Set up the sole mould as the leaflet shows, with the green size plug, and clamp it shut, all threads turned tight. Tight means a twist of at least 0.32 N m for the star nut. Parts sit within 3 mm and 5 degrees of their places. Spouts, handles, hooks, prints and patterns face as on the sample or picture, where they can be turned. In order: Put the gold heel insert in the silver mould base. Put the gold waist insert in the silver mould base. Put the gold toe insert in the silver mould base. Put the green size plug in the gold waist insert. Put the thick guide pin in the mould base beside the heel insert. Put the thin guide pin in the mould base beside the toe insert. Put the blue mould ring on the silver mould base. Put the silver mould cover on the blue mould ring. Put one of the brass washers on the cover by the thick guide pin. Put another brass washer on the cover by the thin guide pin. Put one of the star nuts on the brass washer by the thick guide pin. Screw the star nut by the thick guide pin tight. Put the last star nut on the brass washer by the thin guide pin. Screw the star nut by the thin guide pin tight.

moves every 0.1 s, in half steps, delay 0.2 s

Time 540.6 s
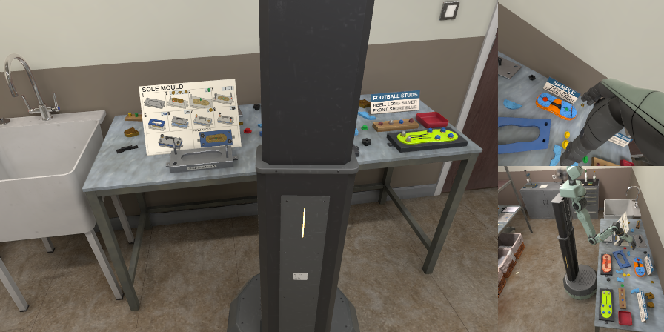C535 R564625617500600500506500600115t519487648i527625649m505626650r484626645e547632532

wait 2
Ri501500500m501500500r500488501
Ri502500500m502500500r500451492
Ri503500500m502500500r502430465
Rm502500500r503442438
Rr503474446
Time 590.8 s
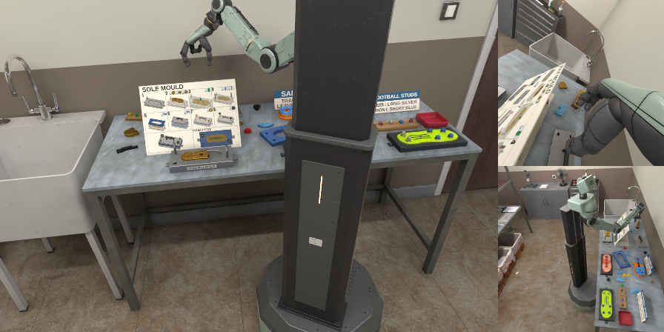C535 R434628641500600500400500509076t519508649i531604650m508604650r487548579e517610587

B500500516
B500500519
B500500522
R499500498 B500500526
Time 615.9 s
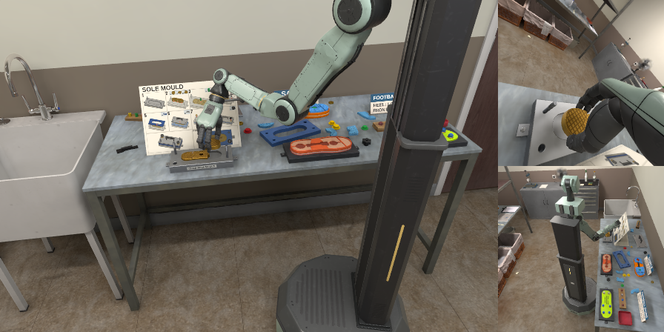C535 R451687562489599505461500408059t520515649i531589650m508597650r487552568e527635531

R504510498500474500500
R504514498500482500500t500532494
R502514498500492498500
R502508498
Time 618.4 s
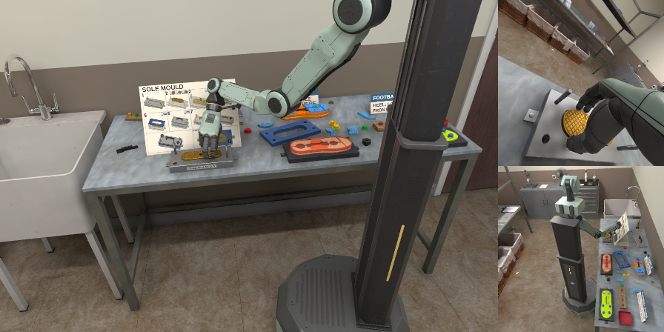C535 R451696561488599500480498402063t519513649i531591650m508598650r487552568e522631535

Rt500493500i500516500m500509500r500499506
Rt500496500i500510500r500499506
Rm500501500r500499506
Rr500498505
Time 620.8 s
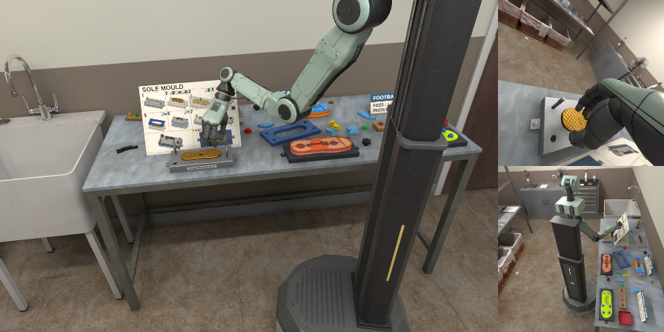C535 R457686568490599504446498416037t519527649i531583650m508583650r487548579e533638532

R517492523500536500500t501511497i499493498m500493497r500500498
R519494523500536500500t500502500i500499500m500499500r500500501
R519492521500534498500t500504500i500499500m500499500r500501500
R519494521500534498500t501512497i499495499m500494498r500501498
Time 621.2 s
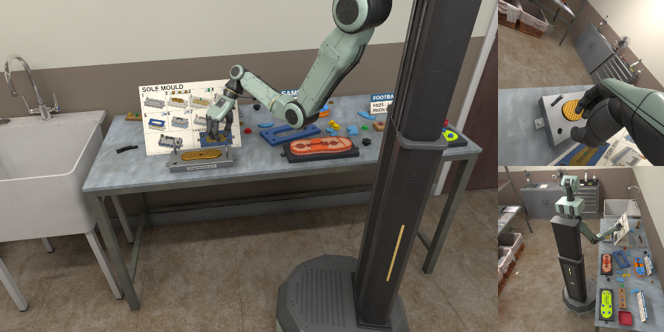C535 R461684573492600506425498434022t520536647i530576649m508576648r487548579e539641529

R519494523500536500500t500499501i500501501m500501501r500500501
R519494523500536500500m500503501r500499501
R519492523500534500500i501504501
R519492521500534498500
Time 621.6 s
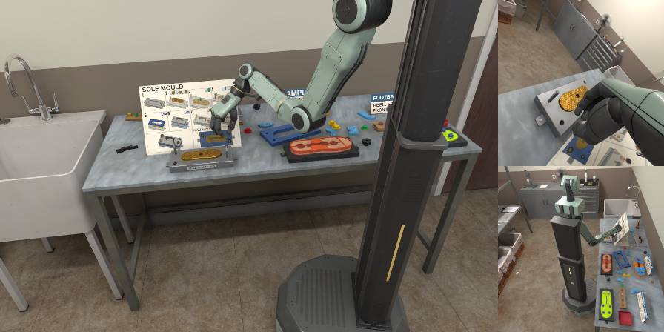C535 R466683578495600507410498457022t520536648i530577650m508577649r487548579e544644525

R515494519500532498500
R513496517500526500500
R511496513500518500500
R506498508500512500500
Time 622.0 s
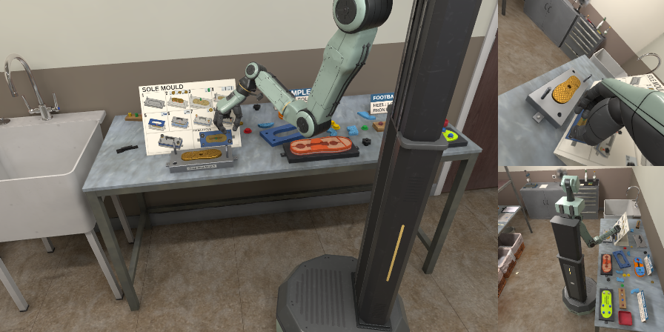C535 R469681583497600507402498479026t520534649i531579650m508579650r487548580e548645522

R502500502500506500500
hold
R500498500
hold
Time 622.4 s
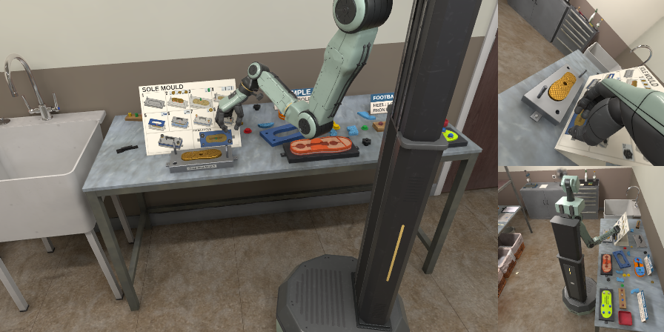C535 R470681584497600507401498485026t520534649i531579650m508579650r487548580e548646521

hold
hold
B501500500
B505500501
B511500502
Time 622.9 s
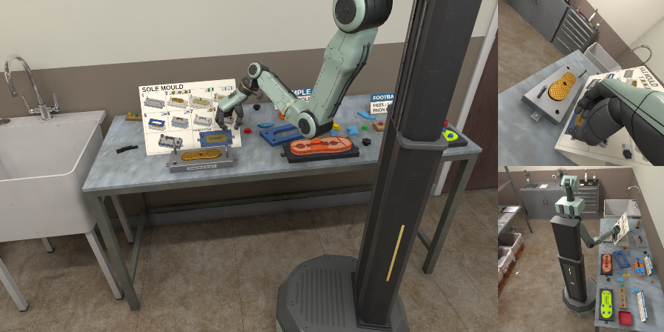C535 R470681584497600507401498485026t520534649i531579650m508579650r487548580e548646521

R498502500 B517500504
B523500506
B528500507
B533500508
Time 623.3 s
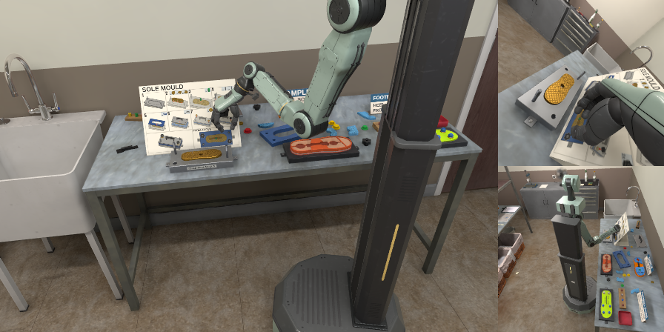C535 R462681584497600507401498484026t520534649i531579650m508579650r487548580e541646522

B537500509
B542501510
B547501511
B551501511
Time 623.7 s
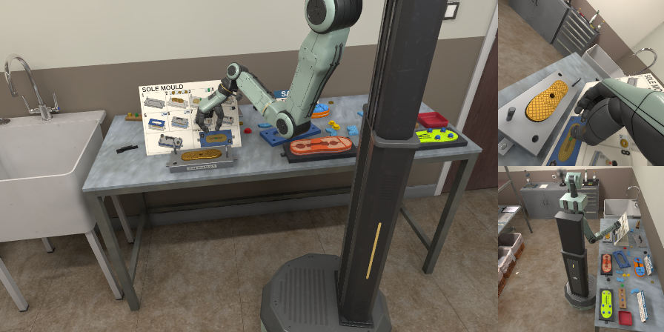C535 R444681582497600507402498481026t520534649i531579650m508579650r487548580e524646523

B554501511
B557501512
B560501513
B562501514
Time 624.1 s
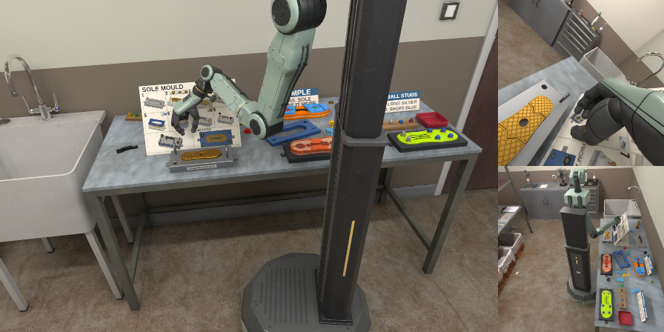C535 R417681580497600507403498477026t520534649i531579650m508579650r487548580e499646523

B563501514
B564501514
B564501514
B565501514
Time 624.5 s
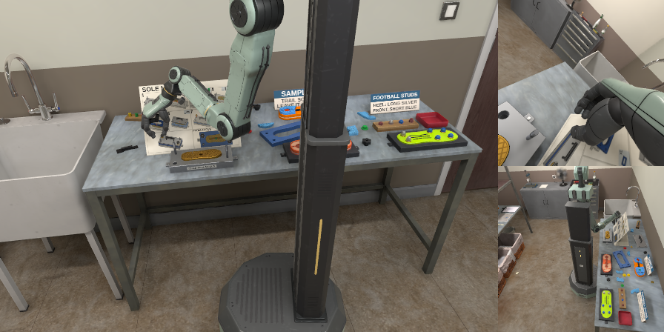C535 R385681575497600507404499473026t520534649i531579650m508579650r487548580e470646523

B564501514
B564501514
B562501514
B560501513
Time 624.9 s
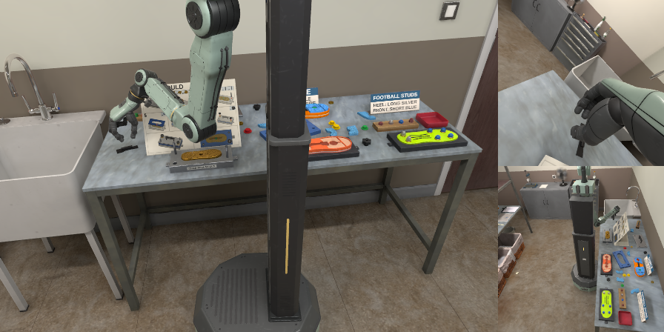C535 R353681569496600507405499468026t520534649i531579650m508579650r487548580e441646521

B557501513
B555501512
B551500511
B547500510
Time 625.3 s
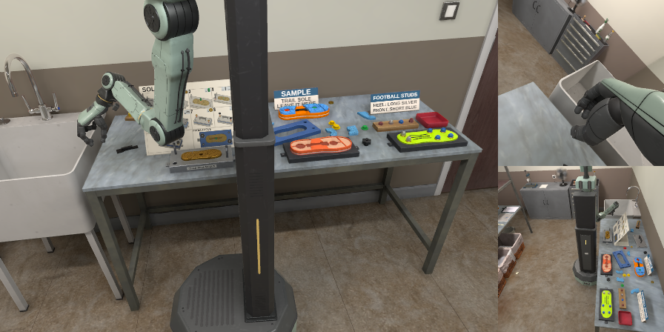C535 R325681563496600506407499464026t520534649i531579650m508579650r487548580e414646518

B544500511
B539500510
B534500508
B529500507
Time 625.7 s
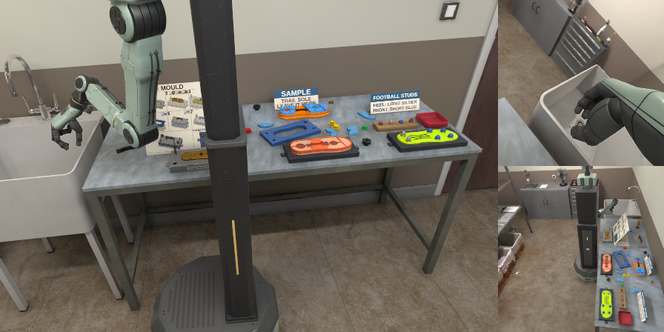C535 R303681557496600506408499462026t520534649i531579650m508579650r487548580e394646515

B524500506
B518500505
B512500504
B507500502
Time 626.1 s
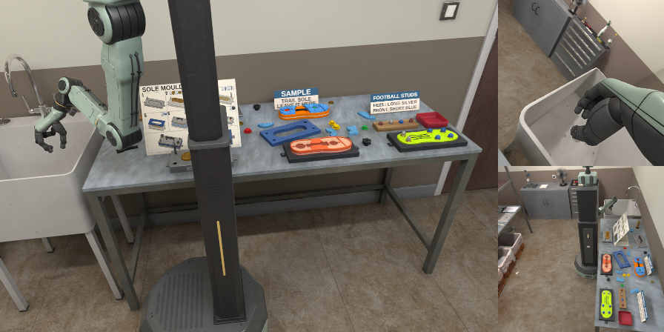C535 R291681554496600506408499460026t520534649i531579650m508579650r487548580e383646513

hold
hold
hold
hold
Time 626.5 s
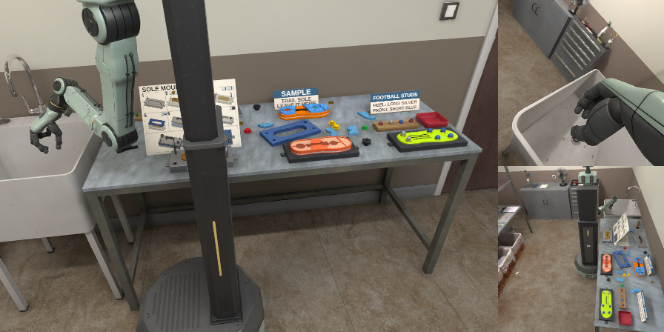C535 R289681553496600506408499460026t520534649i531579650m508579650r487548580e381646513

hold
R504500509500504500500
R510502521500512500500
R517502536500520500500
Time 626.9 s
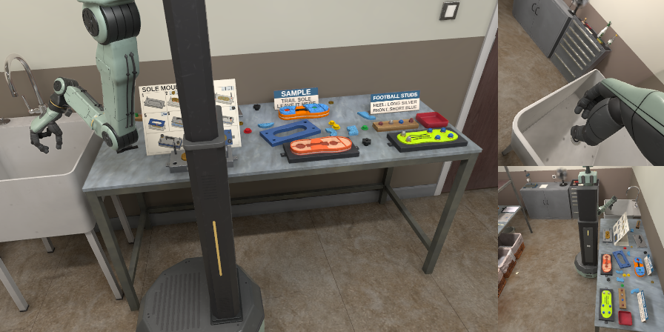C535 R290681554496600506408499461026t520534649i531579650m508579650r487548580e381646513

R520504549500526500500
R524504558498530500500
R529506565498534500500
R530506570500536500500
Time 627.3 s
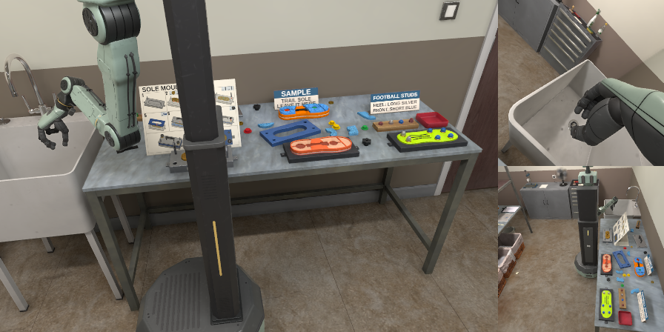C535 R294682564497600506402498479026t520534649i531579650m508579650r487548580e384646513

R531506568500538498500
R531506568500538498500
R530504570500536500500
R530504570500536500500
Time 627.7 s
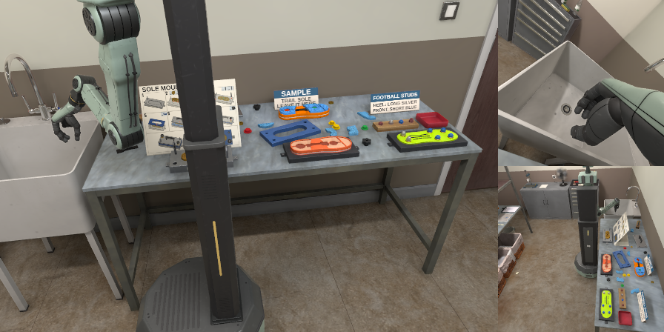C535 R301683579499600505400499507026t520534649i531579650m508579650r487548580e386646515

R531506568500536500500
R531506568500536500500
R529504567500536500500
R529504567500538498500
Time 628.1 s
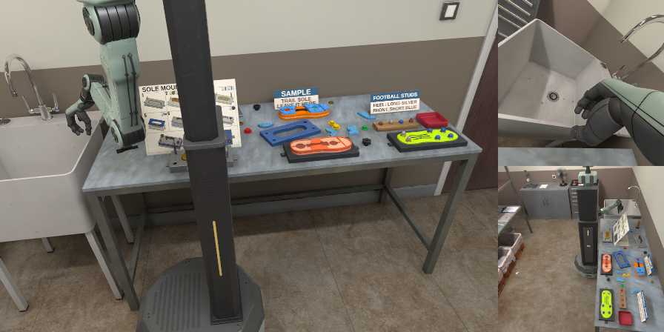C535 R308684595500600504406499534026t520534649i531579650m508579650r487548580e387646518

R531506568500538498500
R530506570502536500500
R528504569502536500500
R531504568500536500500
